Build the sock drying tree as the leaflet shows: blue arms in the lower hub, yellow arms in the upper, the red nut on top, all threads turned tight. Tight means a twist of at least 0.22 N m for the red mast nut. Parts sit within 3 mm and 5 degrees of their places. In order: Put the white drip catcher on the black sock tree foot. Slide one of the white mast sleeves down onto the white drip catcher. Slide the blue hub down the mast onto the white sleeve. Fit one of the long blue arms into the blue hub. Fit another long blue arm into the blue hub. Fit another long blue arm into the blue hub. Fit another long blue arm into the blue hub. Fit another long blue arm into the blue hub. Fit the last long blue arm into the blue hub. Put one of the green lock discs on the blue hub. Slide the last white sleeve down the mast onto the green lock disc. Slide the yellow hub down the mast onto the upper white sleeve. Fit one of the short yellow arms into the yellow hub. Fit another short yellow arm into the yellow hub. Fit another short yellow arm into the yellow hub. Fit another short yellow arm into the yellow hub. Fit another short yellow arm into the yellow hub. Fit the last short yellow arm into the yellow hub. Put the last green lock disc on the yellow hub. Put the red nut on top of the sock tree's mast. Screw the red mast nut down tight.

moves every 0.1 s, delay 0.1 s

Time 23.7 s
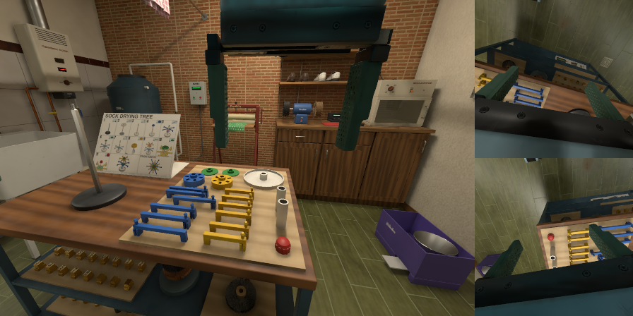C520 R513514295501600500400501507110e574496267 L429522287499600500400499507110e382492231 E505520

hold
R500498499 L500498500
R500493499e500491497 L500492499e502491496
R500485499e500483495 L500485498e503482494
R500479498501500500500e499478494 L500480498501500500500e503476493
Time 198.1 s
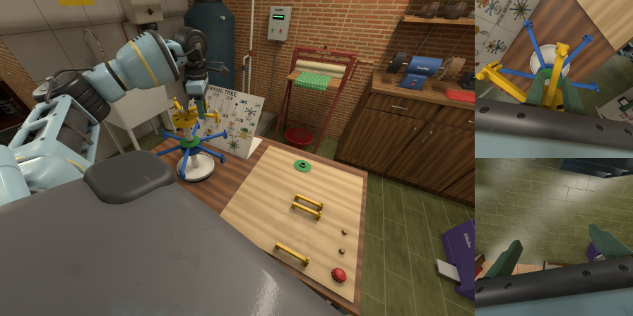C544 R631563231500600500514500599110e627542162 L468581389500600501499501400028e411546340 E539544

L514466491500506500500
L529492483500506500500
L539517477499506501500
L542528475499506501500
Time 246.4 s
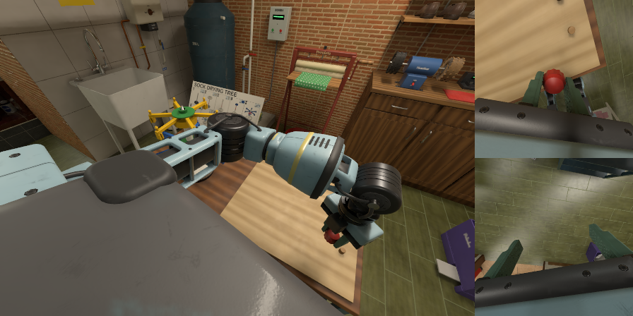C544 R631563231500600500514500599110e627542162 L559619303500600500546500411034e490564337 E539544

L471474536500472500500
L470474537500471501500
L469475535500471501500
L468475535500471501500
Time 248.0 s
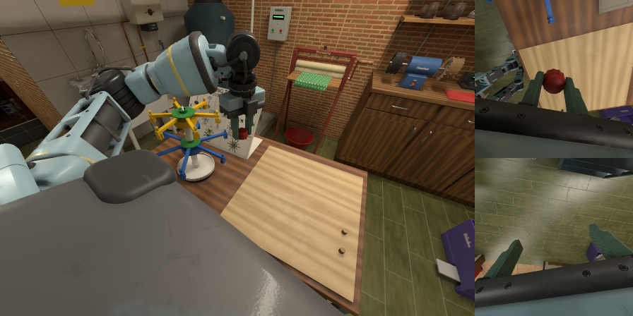C544 R631563231500600500514500599110e627542162 L498578359500600500576500565034e425546346 E539544

L458480527500470501500
L457480526500470501500
L457481525500469500500
L457482525500469500500
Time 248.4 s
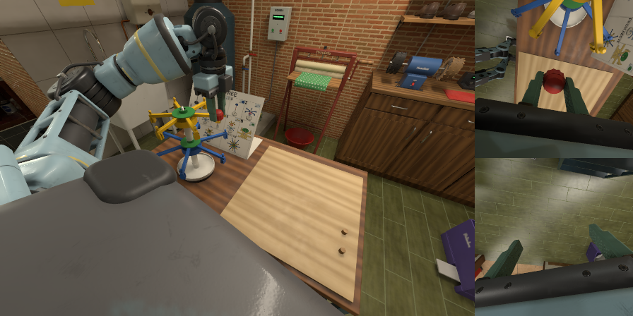C544 R631563231500600500514500599110e627542162 L479569370500600500539500592034e414544341 E539544

L456487527500468501500
L457493528500468501500
L459501530500470500500
L461506530500473500500
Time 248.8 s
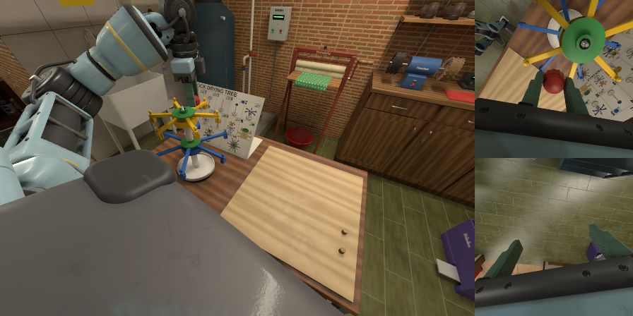C544 R632563231500600500514500599110e627542162 L463566380500600500498500600034e408544338 E539544

L470508524500479500500
L480507517500486501500
L490504509501493501500
hold
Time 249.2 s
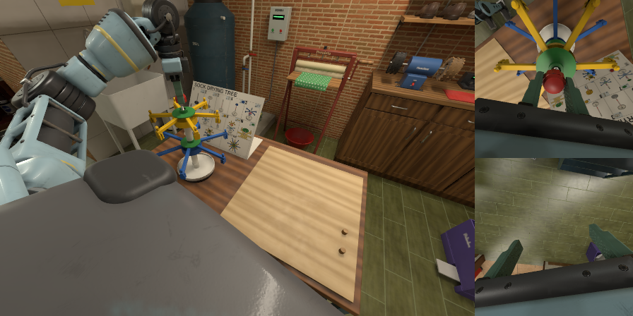C544 R632563231500600500514500599110e627542162 L451569389500600499470501596034e405545336 E539544

hold
hold
hold
L500503500
L500505500
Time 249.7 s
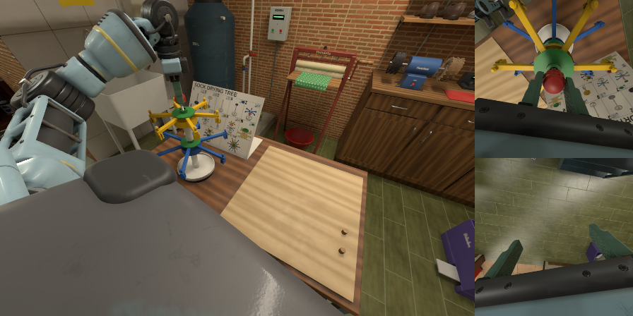C544 R632563231500600500514500599110e627542162 L451569389500600500470500595034e404545336 E539544

L500506500
L500505499
L500505499499501499500
L501506500
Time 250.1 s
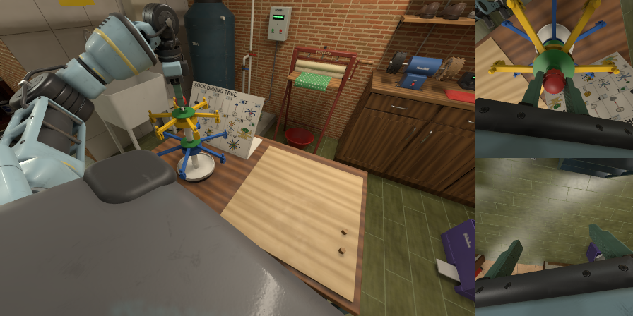C544 R631563231500600500514500599110e627542162 L451571389500600500470500595034e403546336 E539544

L500506501500500500500
L500506500
L500506500
L500505500
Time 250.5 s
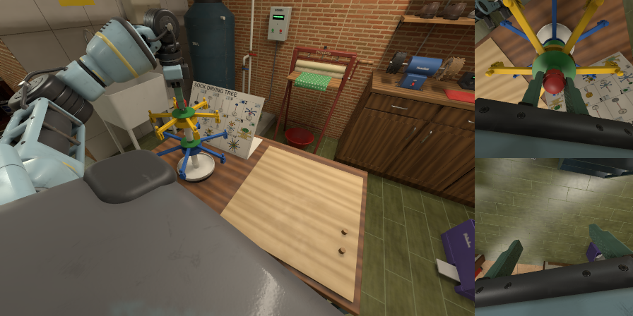C544 R631563231500600500514500599110e627542162 L451574389500600499471501596034e403546335 E539544

L500503500
L500500500500500500500
hold
hold
hold
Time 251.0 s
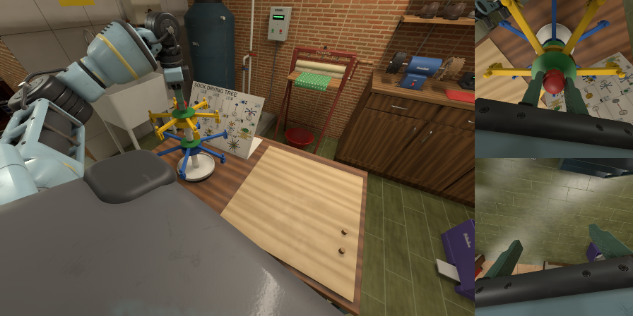C544 R631563231500600500514500599110e627542162 L451575389500600500471500596034e403546335 E539544

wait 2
L500500500500502500500
L500500500500514500500
L500500500500528500500
L500500500500542499500
L500500500501551499500
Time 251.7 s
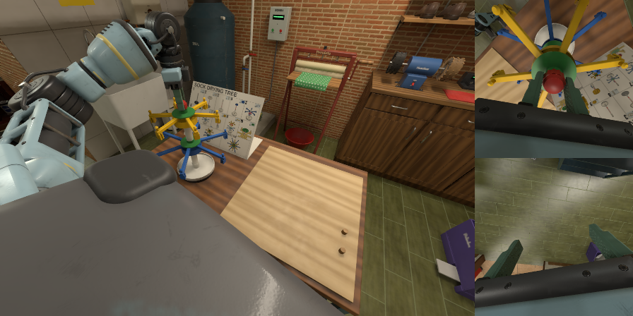C544 R631563231500600500514500599110e627542162 L451575389500600499499501600034e403547335 E539544

L500500500501555499500
L500500500501555499500
L500500500501555499500
L500500500502556498500
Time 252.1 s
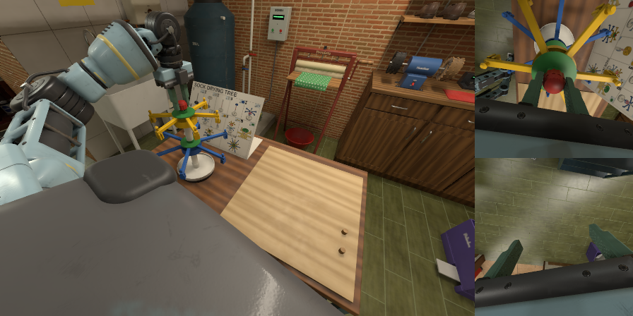C544 R631563231500600500514500599110e627542162 L451575389499600499572501570034e403547336 E539544

L500500500502556498500
L500500500502556498500e498498499
L501500500502556498500
L501500500502556498500
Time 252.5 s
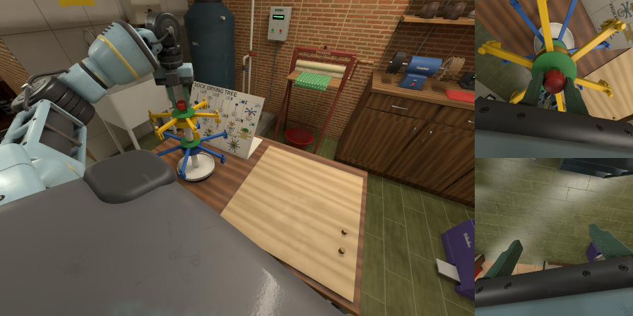C544 R632563232500600500514500599110e627542162 L451575389499600499600501493034e403547335 E539544

L501500500501556498500
L501500500501556498500
L501500500501556498500e498497499
L501500500501556498500
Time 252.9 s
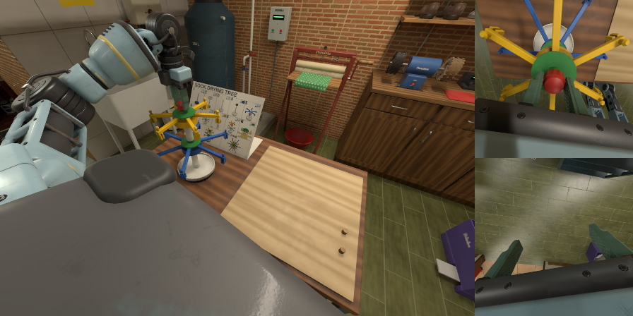C544 R632563232500600500514500599110e627542162 L451575389500600500562500422034e403547335 E539544

L501500500501556498500
L501500500501556499500
L501500500501556499500
L501500500501556499500
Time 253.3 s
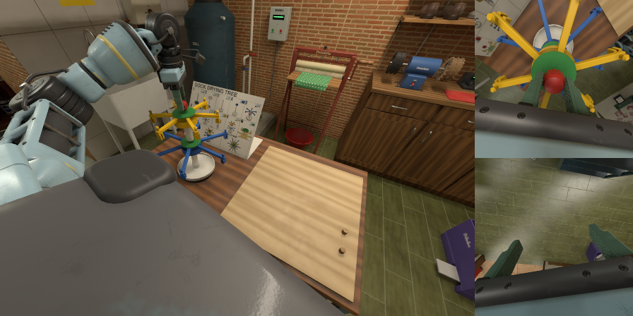C544 R632563232500600500514500599110e627542162 L451575389500600500494500400034e403547335 E539544

L501500500502556499500
L501500500502556499500
L501500500502556498500
L501500500502556498500e498497499
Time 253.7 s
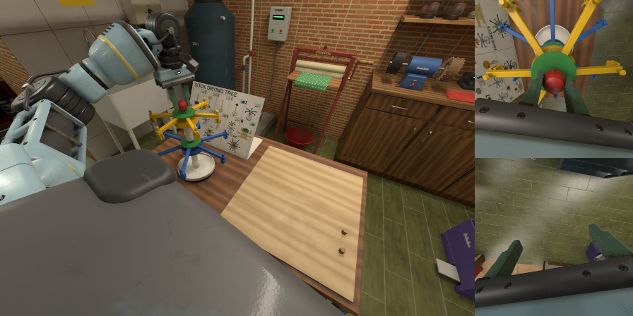C544 R632563232500600500514500599110e627542162 L451575389499600499416499446034e404547336 E539544

L501500500502556498500
L501500500502554498500
L501500500501547498500
L501500500501536498500
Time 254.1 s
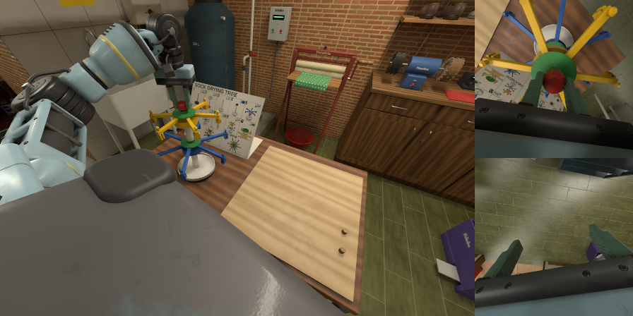C544 R632564232500600500514500599110e627542162 L451575389499600499403500523034e403547336 E539544

L500500500501520498500
hold
L500500500500501498500
hold
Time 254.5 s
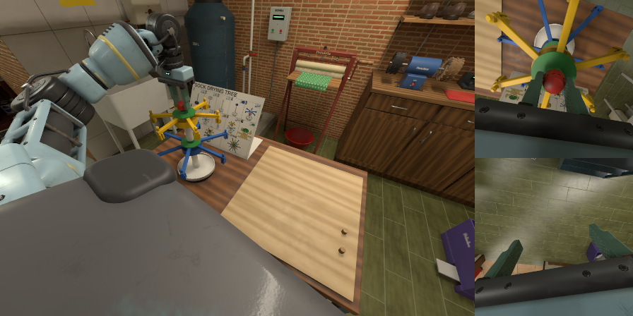C544 R632564232500600500514500599110e627542162 L451575389500600500412500547034e403547336 E539544

hold
L501500500500500499512
hold
L500500500
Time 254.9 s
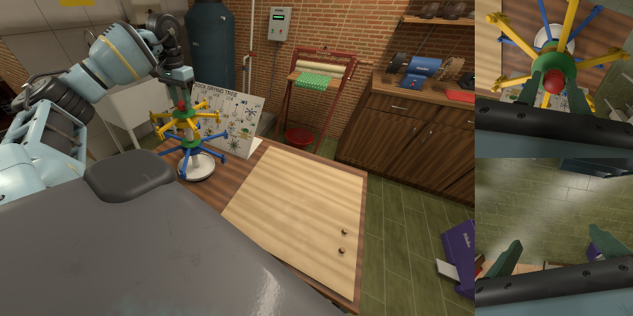C544 R632564232500600500514500599110e627542162 L451575389500600500412500547046e403547336 E539544

hold
L500500500500498500500
L500500500499487500500
L500500500499474500500
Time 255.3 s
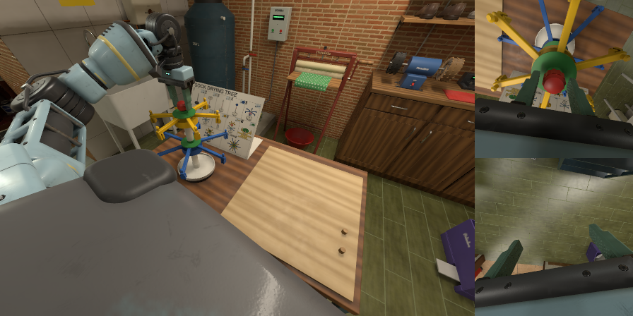C544 R632564232500600500514500599110e627542163 L451575389500600499408500540046e403547336 E539544

L500500500500460500500
L500500500500451500500
L500500500499448500500e499497500
L500500500499448500500
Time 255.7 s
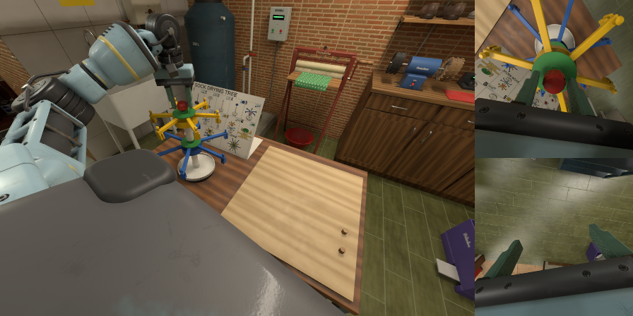C544 R632563231500600500514500599110e627542162 L451575389500600500403500474046e403547335 E539544

L500500500499447500500
L500499499499446500500
L500500500499446500500
L500500500499447500500
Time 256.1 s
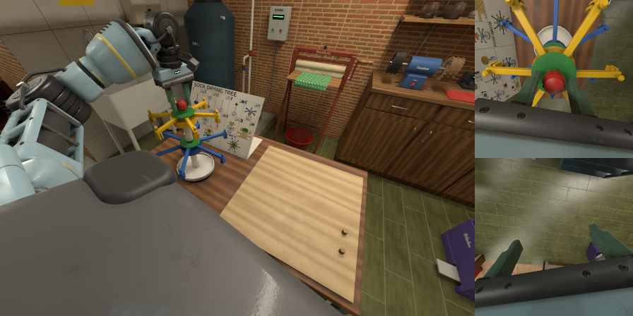C544 R631563231500600500514500599110e627542162 L451575389500600499451500413046e403546335 E539544

L500500500499447501500
L500500500500447501500
L500500500500447500500
L499500500499447500500
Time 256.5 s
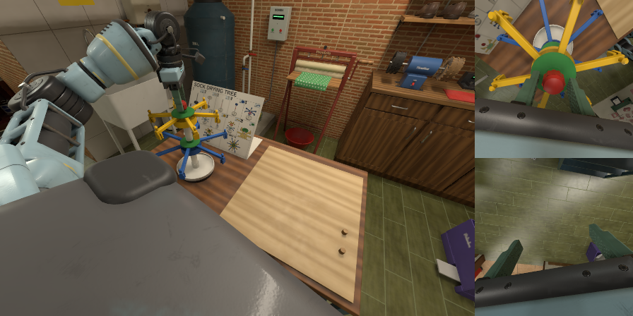C544 R631563231500600500514500599110e627542162 L451574389500600500528500404046e403547335 E539544

L500500500499447500500e499497499
L500500500500447500500
L500500500500446500500
L500501500499447500500
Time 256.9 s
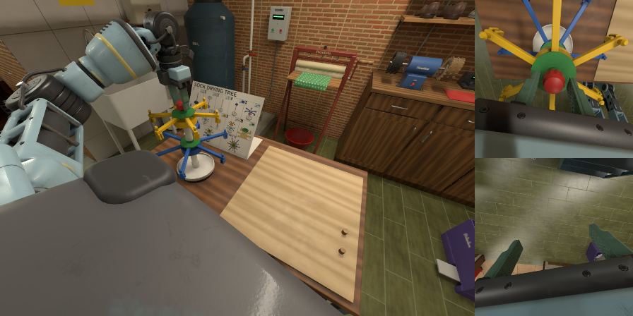C544 R631563231500600500514500599110e627542162 L451575389500600500588500453046e402546335 E539544

L500500500499448500500
L500500500499447500500
L500500500499446500500
L500500500499447501500
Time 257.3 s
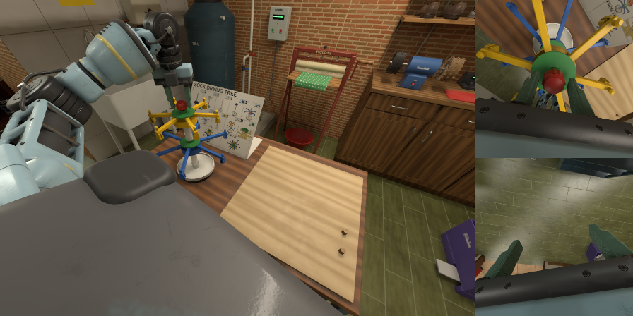C544 R631563231500600500514500599110e627542162 L451575389501600500598499520046e402547335 E539544

L500500500499447501500
L500500500499447500500e499497499
L500500500499447500500
L500500500500449500500
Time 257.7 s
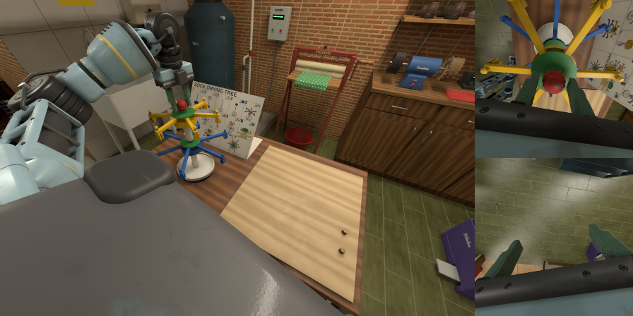C544 R631563231500600500514500599110e627542162 L451575389500600499555500584046e403547335 E539544

L500501500500456500500
L500500500499466500460
L500500500499481500460
L500500500500493500460
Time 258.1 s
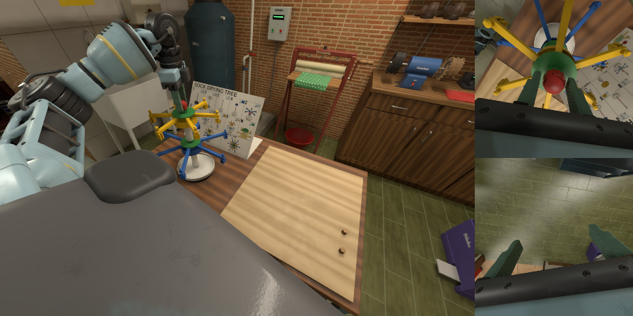C544 R631563231500600500514500599110e627542162 L451575389500600499499501600035e403547335 E539544

L500500500500499500490
L500500500500500500490
L500500500500500500490
hold
hold
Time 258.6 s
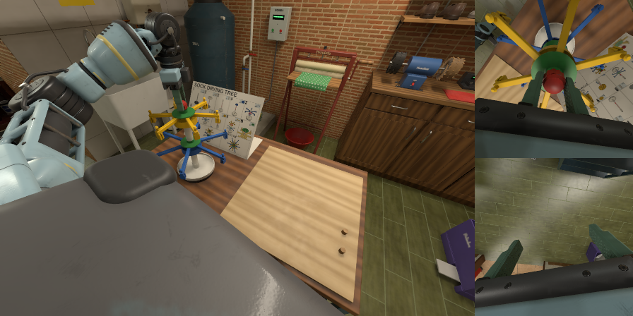C544 R631563231500600500514500599110e627542162 L451575389500600499496501600034e403547335 E539544

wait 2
L500500500500514500500
L500500500501528500500
L500500500501540500500
L500500500501548500500
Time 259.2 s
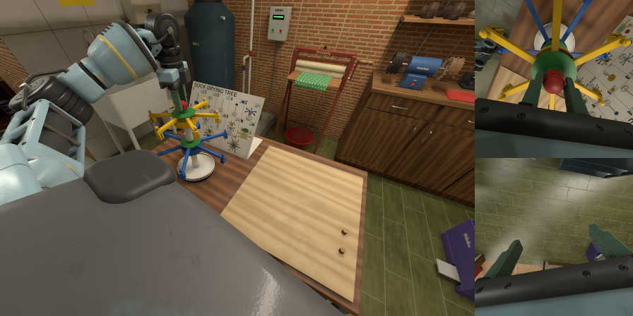C544 R631563231500600500514500599110e627542162 L451575389500600499524501597034e403547335 E539544

L500500500501552500500
L500500500501553499500
L500500500502553499500e498497499
L500500500502553499500
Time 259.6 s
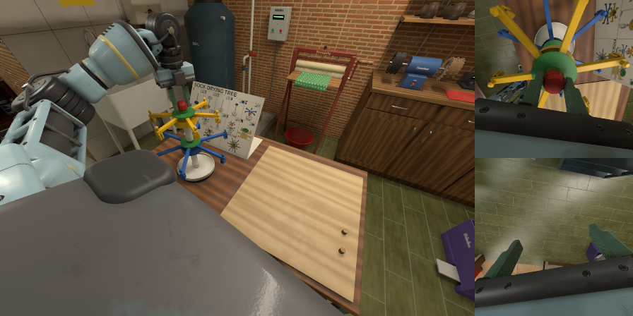C544 R631563231500600500514500599110e627542162 L451575389499600499590501545034e403547335 E539544

L500500501502554499500
L500500501501554498500
L501500501501553498500
L501500501501553498500
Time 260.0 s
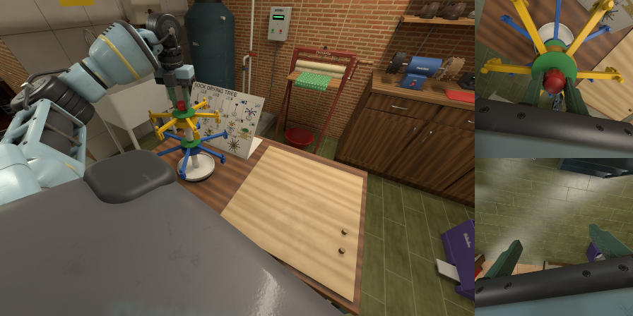C544 R632563231500600500514500599110e627542162 L451575389499600499597501477034e403547336 E539544

L501500500501553498500
L501500500501553498500
L501500500500553498500
L501500500500553498500e498497499
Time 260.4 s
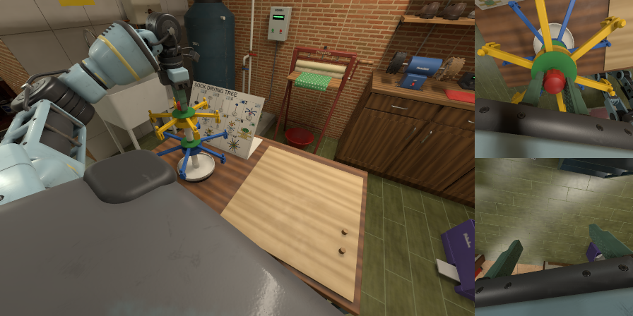C544 R632563231500600500514500599110e627542162 L451575389499600500552500414034e403547335 E539544

L501500500500554498500
L501500500500554498500
L501500500500553499500
L501500500500553499500
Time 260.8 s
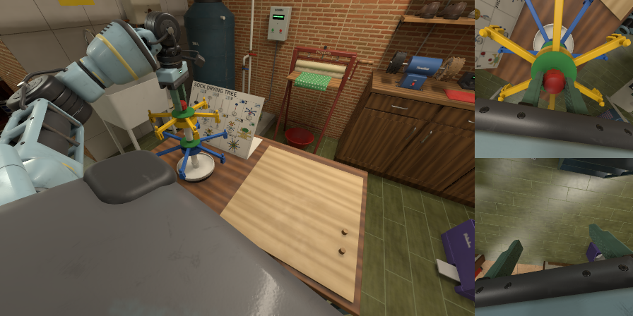C544 R631563231500600500514500599110e627542162 L450575389499600500466499406034e403546335 E539544

L501500500500553499500
L501500500500553499500
L501500500500553499500
L501500499500553499500
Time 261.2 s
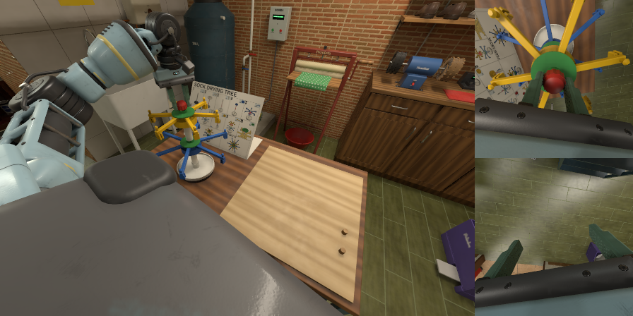C544 R631563231500600500514500599110e627542162 L450575389499600500409499458034e403547335 E539544

L501500499500554498500e498498498
L501500499500552498500
L501500499500544498500
L501500499500534498500
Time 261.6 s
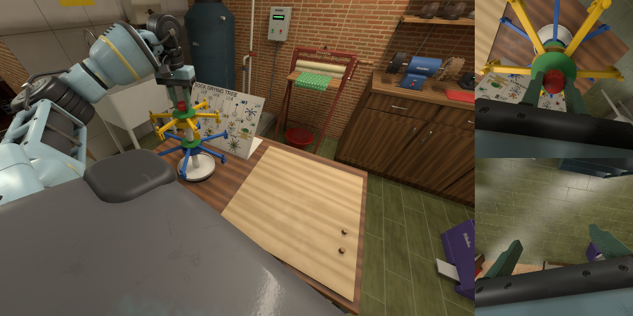C544 R632563232500600500514500599110e627542162 L451576389499600500403499524034e403547336 E539544

L501500499500520498500
hold
hold
hold
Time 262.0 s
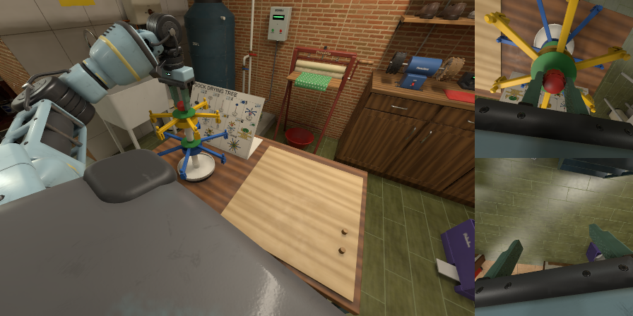C544 R632564232500600500514500599110e627542162 L451576389499600500412499547034e403547336 E539544

L500500499500500499512
hold
hold
L500500500
L500500501500492499500
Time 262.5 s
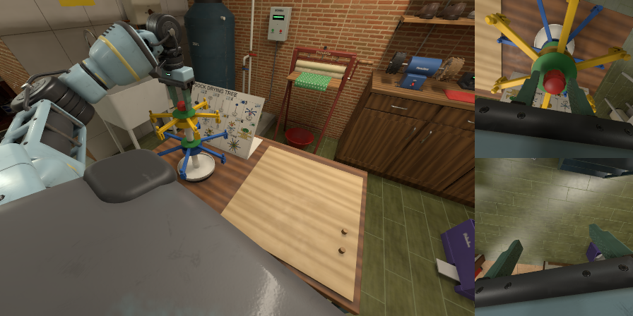C544 R632564232500600500514500599110e627542163 L451576389499600500412500547046e403547336 E539544

L500500501499480499500
L500500500499467500500
L500500500499455500500
L500500500500449500500
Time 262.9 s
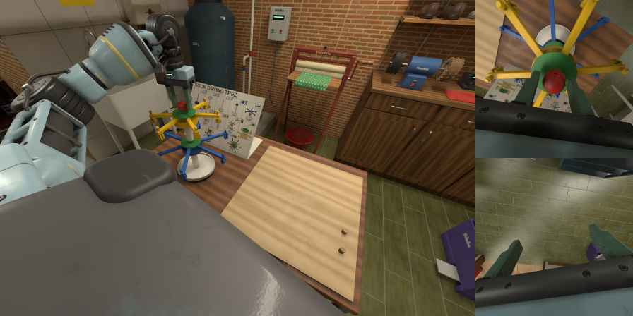C544 R632563232500600500514500599110e627542162 L451576389500600499402500521046e403547336 E539544

L500500500500447500500e499497500
L500500500499447500500
L500499500499446500500
L500499500499446500500
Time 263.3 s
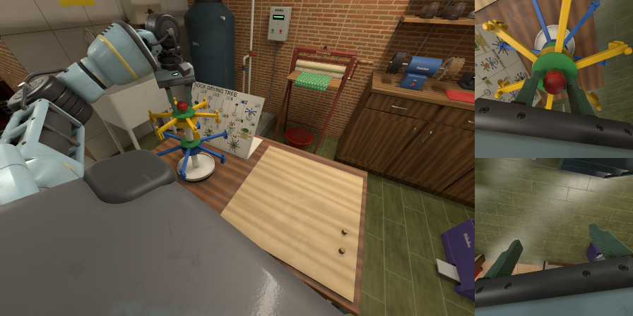C544 R631563231500600500514500599110e627542162 L451575389500600500415500447046e403547335 E539544

L500501500499447500500
L500501500499447500500
L500500500499447501500
L500499500499447501500
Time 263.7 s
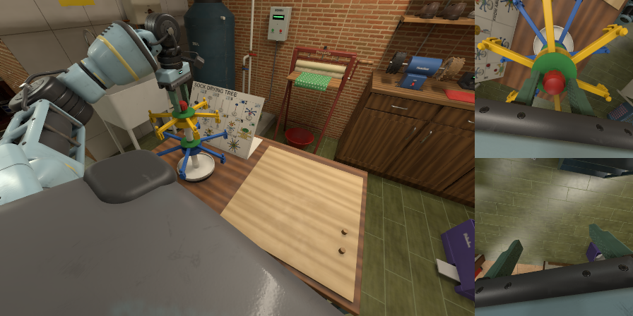C544 R631563231500600500514500599110e627542162 L451575389501600499479499402046e403547335 E539544

L500500500500447500500
L500500500500447500500e497497498
L500500500499447500500
L500499500499447500500
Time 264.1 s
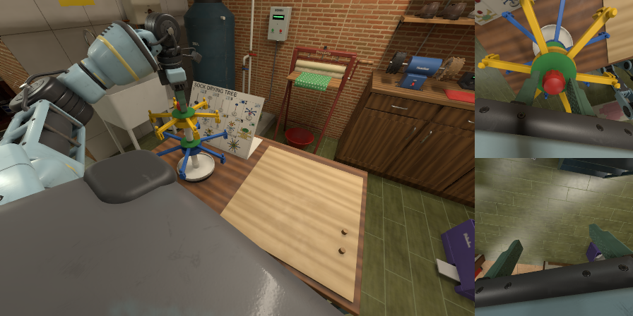C544 R631563231500600500514500599110e627542162 L451575389500600500563500422046e403546335 E539544

L500500500499447500500
L500501500499447501500
L500500500499446501500
L500500500500447500500
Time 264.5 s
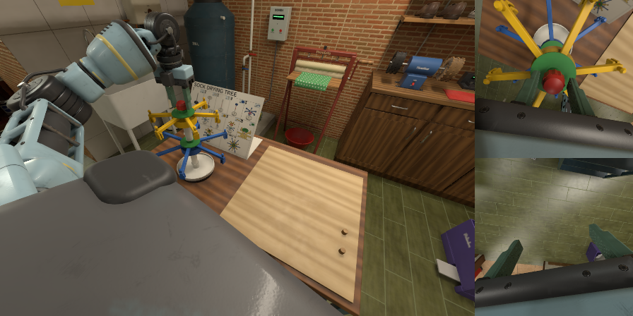C544 R631563231500600500514500599110e627542162 L451575389500600499598500480046e403546335 E539544

L500500500500447500500
L499500500499447500500
L500500500499447500500
L500500500499447500500e499497499
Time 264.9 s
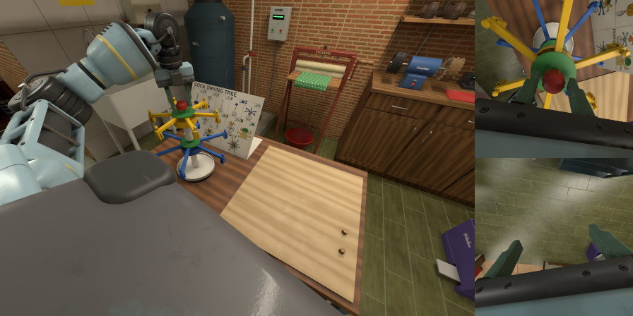C544 R631563231500600500514500599110e627542162 L450575389501600499577500564046e403547335 E539544

L500500500499447501500
L500500500499452501500
L500502500499460500500
L500500500500473500460
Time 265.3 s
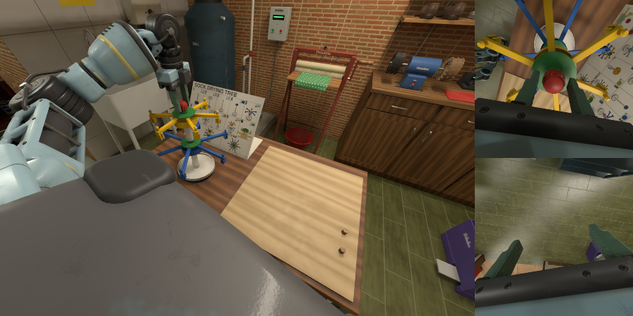C544 R632563231500600500514500599110e627542162 L451576389500600499521501598046e403547335 E539544

L500499500500487500460
L500499500500497500460
hold
hold
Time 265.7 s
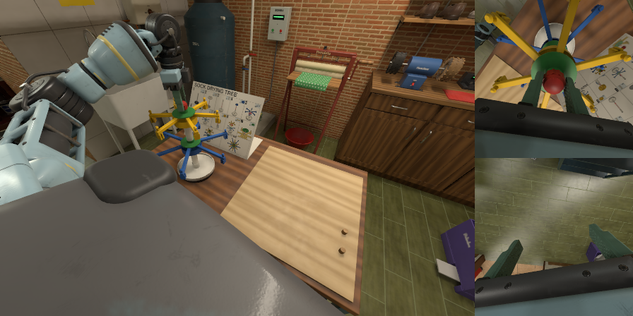C544 R632563231500600500514500599110e627542162 L451575389500600499496501600034e403547335 E539544

hold
L500499500500513500500
L500499500500528500500
L500499500501541500500
L500500500501548499500
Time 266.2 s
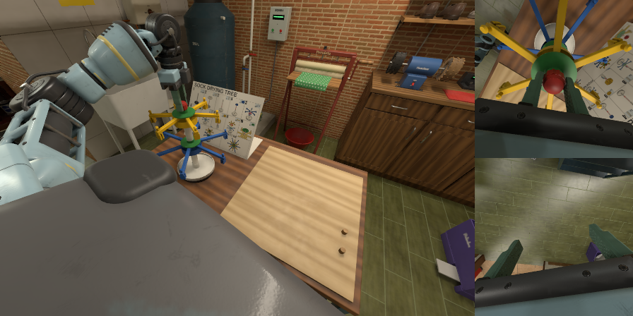C544 R632563231500600500514500599110e627542162 L451575389500600499524501597034e403547335 E539544

L500500500501552499500
L500500500501553499500
L500500500501554499500
L500500500501553499500e497497498
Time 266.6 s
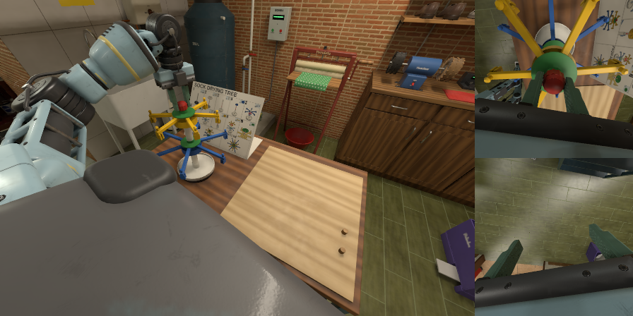C544 R632563231500600500514500599110e627542162 L451576389499600499579501561034e403547336 E539544

L501500500501553498500
L501500500501553498500
L501500500501553498500
L501500500501553498500
